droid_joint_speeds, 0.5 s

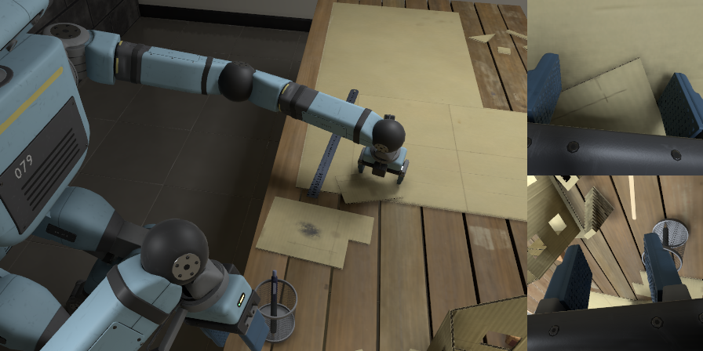R joints 73 50 -51 108 -114 103 148, 624 -325 245, 42 -3 -91, -89 20 -42, 50. L joints 78 13 -74 35 -128 91 97, 851 298 23, 9 36 -93, 97 -24 0, 90. Torso joints 128. Camera 710 -612 823, -14 71 -69, 98 19 0

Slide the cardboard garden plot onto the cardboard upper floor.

[0.00, 0.00, 0.00, 0.00, 0.00, 0.00, 0.00, 0.47, -0.03, 0.01, 0.27, -0.13, 0.33, -0.02, -0.15, 0.04, 0.000]
